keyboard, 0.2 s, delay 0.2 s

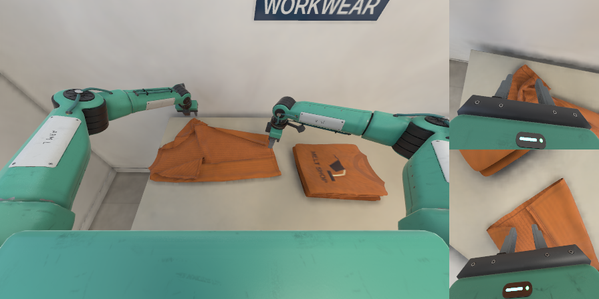R 233 577 478, 0 100 -1, -34 -1 -94, 34. L -201 585 710, 1 89 45, 100 -1 0, 50. Base. Head 0 53. Camera 671, 0 80 60, 100 0 0

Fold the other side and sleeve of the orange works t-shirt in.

R> a4 f11 w16 e2 L> f9 w3 i2
